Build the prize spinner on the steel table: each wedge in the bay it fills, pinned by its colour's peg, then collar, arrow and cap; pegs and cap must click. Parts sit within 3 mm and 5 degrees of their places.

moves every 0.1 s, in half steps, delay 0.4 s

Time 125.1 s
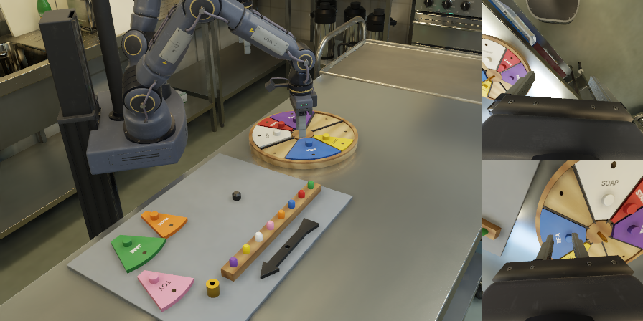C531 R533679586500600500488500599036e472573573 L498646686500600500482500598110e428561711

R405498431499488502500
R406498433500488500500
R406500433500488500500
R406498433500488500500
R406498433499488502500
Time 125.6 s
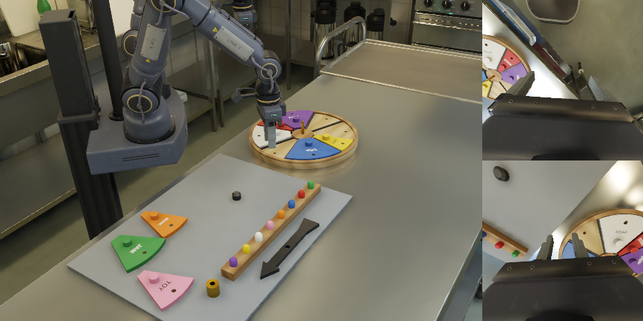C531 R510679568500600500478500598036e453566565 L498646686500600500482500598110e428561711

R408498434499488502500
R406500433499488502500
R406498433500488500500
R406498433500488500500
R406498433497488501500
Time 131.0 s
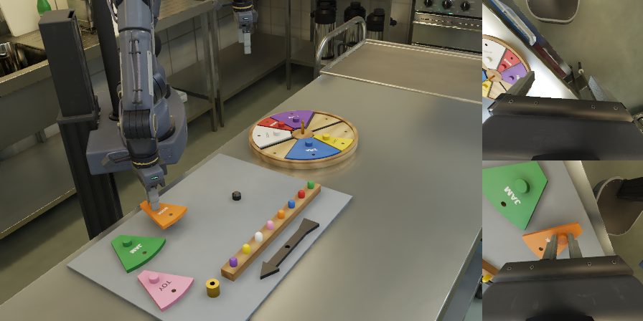C531 R440684517500600500453500588020e432562563 L498646686500600500482500598110e428561711

R567492564501542498500
R567498564501542498500
R565500563500540500500
R567498564503540499500
R565498562501542498500
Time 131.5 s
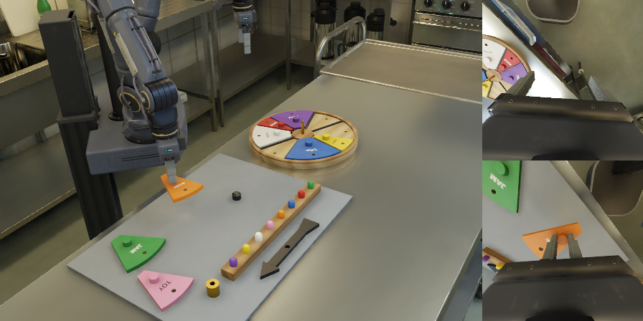C531 R454676530500600499482501598020e418560570 L498646686500600500482500598110e428561711

R565500562501542498500
R567500564501542498500
R565498563503540499500
R565498563501540498500
R567498564501542498500
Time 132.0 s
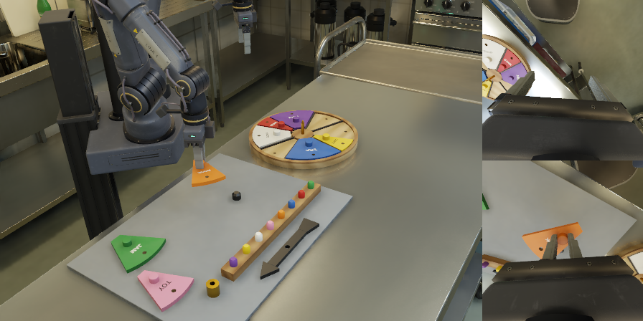C531 R471676546500600499518501598020e422560568 L498646686500600500482500598110e428561711

R563498563500540500500
R565498563500542500500
R564498561501540498500
R565498562501540498500
R564498561501540498500
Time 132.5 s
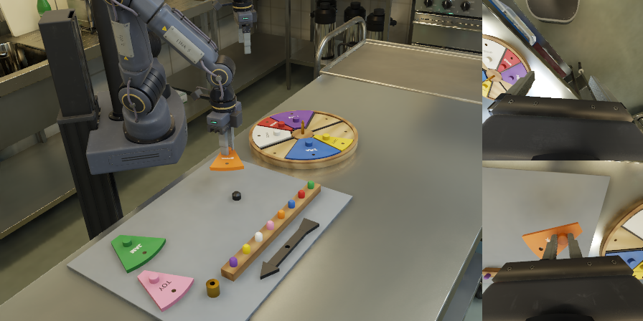C531 R489676563500600499551501586020e433562564 L498646686500600500482500598110e428561711

R567500564501542498500
R565500563501540498500
R565500563500540500500
R568504565500532500500
R568510565501524498500e573528523
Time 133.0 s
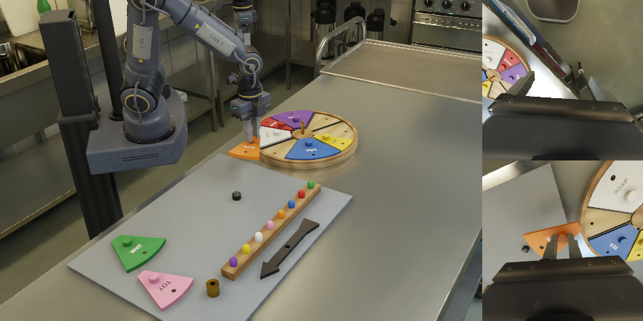C531 R506676578500600500578500563020e449565564 L498646686500600500482500598110e428561711

R564520561501514498500
R549530548501508498500
R534540533
R518544518
R506534507
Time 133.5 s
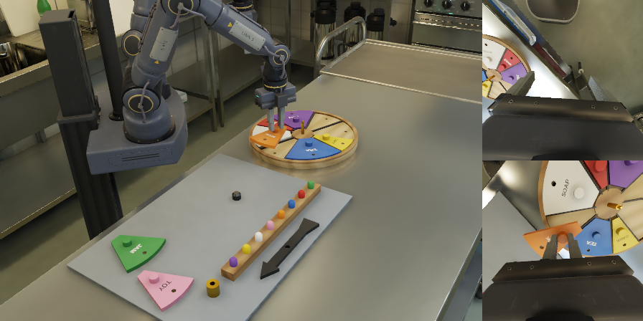C531 R523678595500600500591500541020e467571570 L498646686500600500482500598110e428561711

R499522502
hold
hold
R498498499
hold
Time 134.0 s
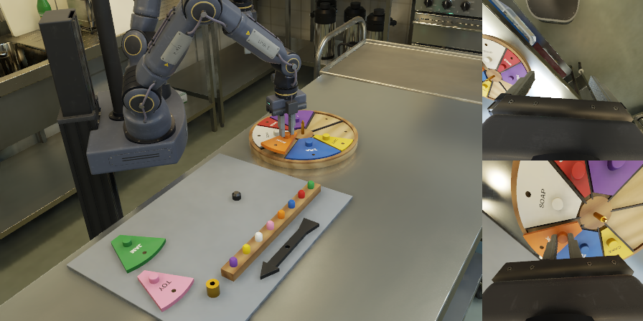C531 R528688599500600500592500540020e476576574 L498646686500600500482500598110e428561711

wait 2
R498500499500506500500
R498502499500510500500
R497506501500508500500
R497508501
R497510501
R498510499
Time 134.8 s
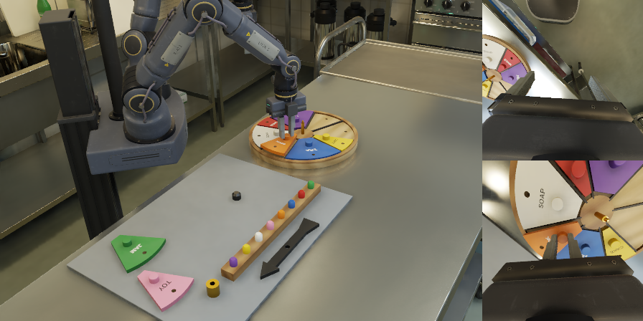C531 R528688599500600500593500536020e476576574 L498646686500600500482500598110e428561711

R498510499
R498508499
R497504501
R497502501
hold
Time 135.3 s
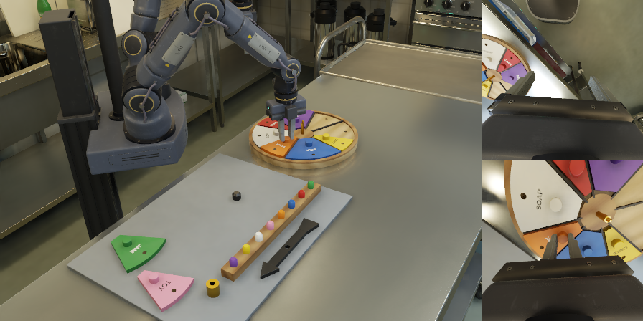C531 R528691599500600500594500535020e478577574 L498646686500600500482500598110e428561711

hold
R498498499
hold
hold
hold
R497498501500500500516
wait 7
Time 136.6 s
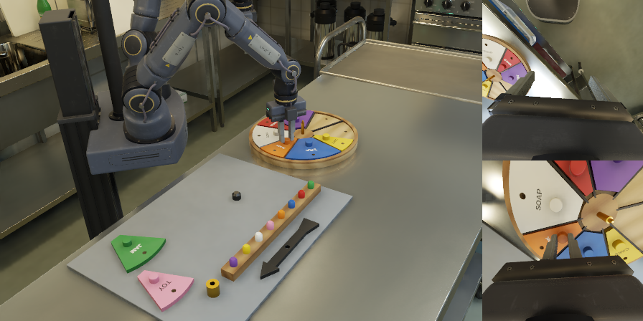C531 R528692599500600500594500535028e478578574 L498646686500600500482500598110e428561711

hold
hold
R498500499
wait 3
R496478500500500500503
R494458498
R483444484
R464444466500504500500
R444456442500508500503
R427472425500512500500
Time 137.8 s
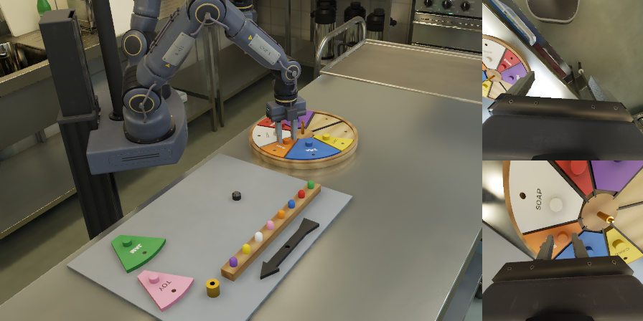C531 R528689599500600500594500535036e476576574 L498646686500600500482500598110e428561711

R418488416500514500500
R418496416500514500500
R420498417500514500500
R418498414499516502500
R418498414499516502500
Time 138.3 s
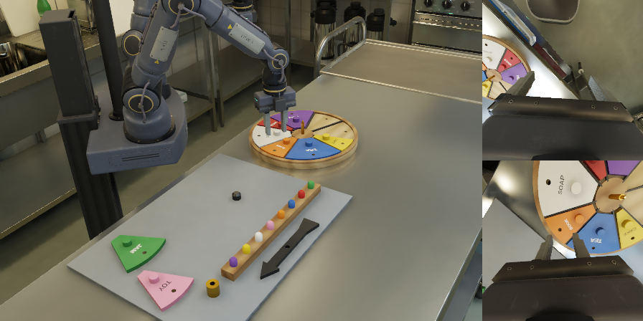C531 R516679586500600500596500529039e458567567 L498646686500600500482500598110e428561711

R418498416499516502500
R418498416500514500500
R418500416500514500500
R416500416500514500500
R418498416497514501500
